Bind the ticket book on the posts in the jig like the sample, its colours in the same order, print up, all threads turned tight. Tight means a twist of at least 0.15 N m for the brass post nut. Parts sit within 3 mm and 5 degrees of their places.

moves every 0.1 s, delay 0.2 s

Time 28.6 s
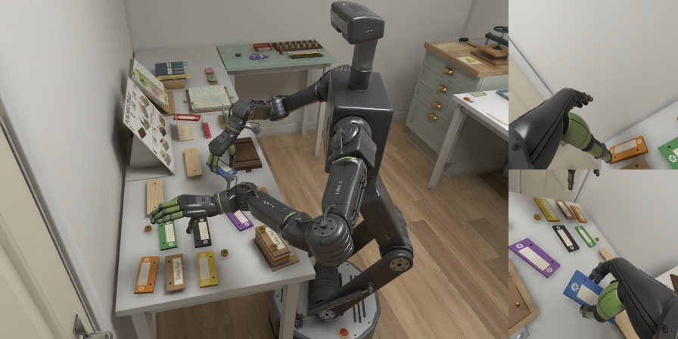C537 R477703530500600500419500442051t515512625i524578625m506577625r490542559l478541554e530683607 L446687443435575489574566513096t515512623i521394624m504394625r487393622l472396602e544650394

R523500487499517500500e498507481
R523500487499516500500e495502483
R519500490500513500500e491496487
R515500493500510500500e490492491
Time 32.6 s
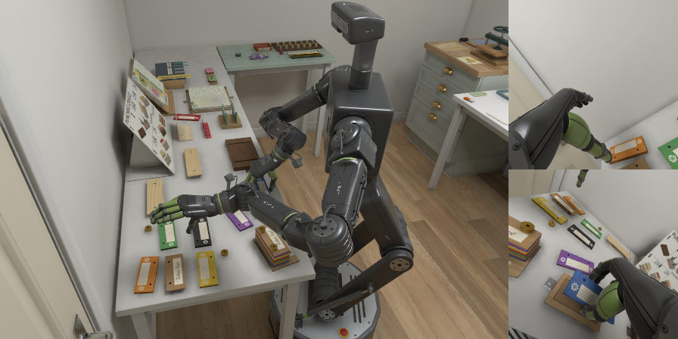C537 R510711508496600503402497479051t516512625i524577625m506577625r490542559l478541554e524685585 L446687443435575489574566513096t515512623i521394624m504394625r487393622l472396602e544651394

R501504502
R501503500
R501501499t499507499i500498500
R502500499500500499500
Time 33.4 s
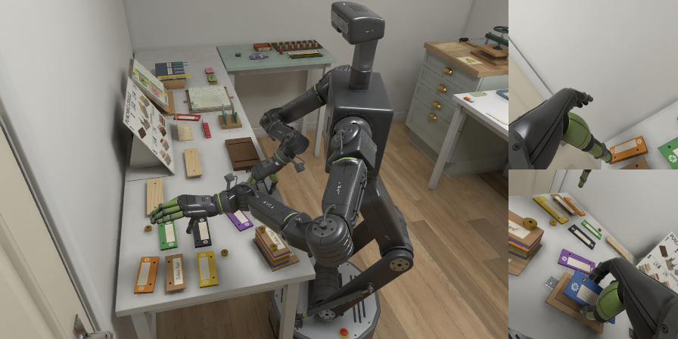C537 R511714508492600503403493478051t515512624i524578626m506577625r490542559l478541554e525686586 L446687443435575489574566513096t515512623i521394624m504394625r487393622l472396602e544651394

R500512501
R501515501
R501514501
R501514501
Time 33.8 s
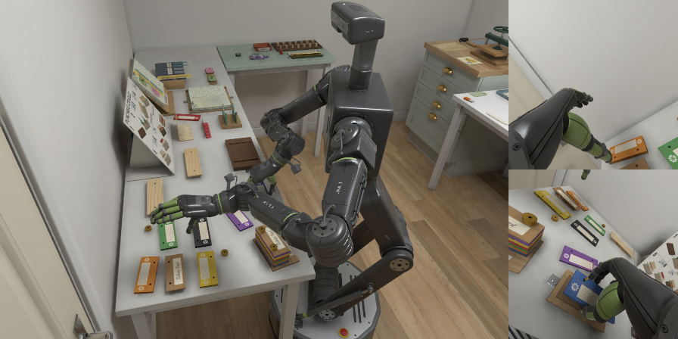C537 R510717508498600505403499478051t515512624i524578626m506577625r490542559l478541554e526687586 L446687443435575489574566513096t515512623i521394624m504394625r487393622l472396602e544651394

R501514501e502502502
R501509501
R501504501500500500500t500505500i500499500m500497499
Rt500502500m500499500
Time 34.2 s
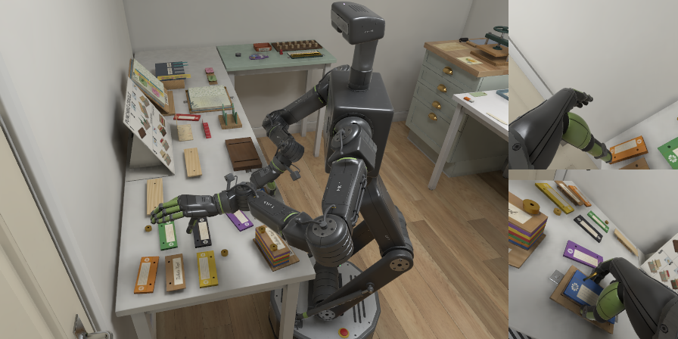C537 R510724508498600505402499478051t515512624i524578626m506577625r490542559l478541554e528689588 L446687443435575489574566513096t515512623i521394624m504394625r487393622l472396602e544651394

Rt500499500i500501500m500501500
Rt500497500i500503500m500503500
Rt500495500i500505500m500505500
hold
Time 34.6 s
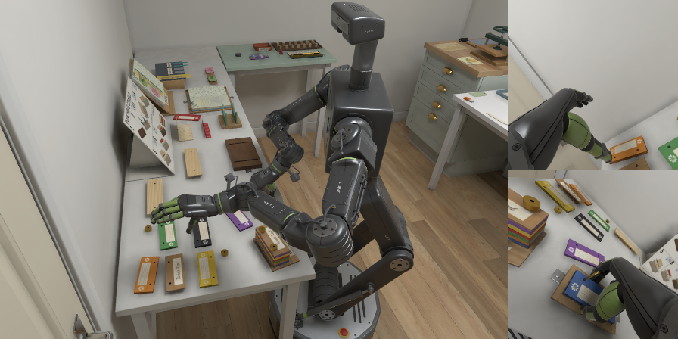C537 R510724508498600505402499478053t515511624i524578626m506578625r490542559l478541554e528689588 L446687443435575489574566513096t515512623i521394624m504394625r487393622l472396602e544651394

Rt500495500m500502500
hold
Rt501495500
hold
Rt500501500i500502500m500502500r500500501l500500501
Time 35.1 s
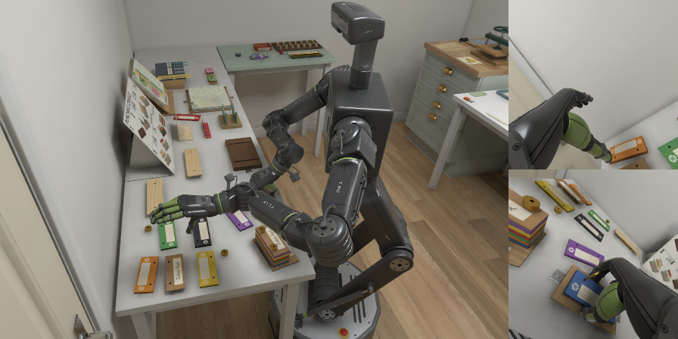C537 R510724508498600505402499478060t515508624i524583626m507583625r490542559l478541554e528689588 L446687443435575489574566513096t515512623i521394624m504394625r487393622l472396602e544651394

Rt500503500
Rt500504500i500501500r500499507l501498505
Rt500504500i500498500m500499500r500499505
Rt500505500i500496500m500496500r500500501l501500501 Lr500502500
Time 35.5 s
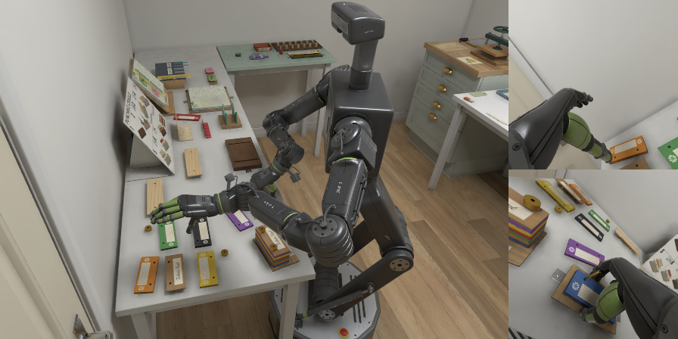C537 R510725508498600505402499478062t515507624i524584626m507583625r490541561l478541555e528689588 L446687443435575489574566513096t515512623i521394624m504394625r487393622l472396602e544651394

Rr500500497l500500498 Li501500500m501500500r500520501l501508504
Li502500500r501551487l503537506
Rt500505500r500500497l500500498 Li502500500m502500500r502561457l507561486
Rl501501498 Lr502540448l506552460
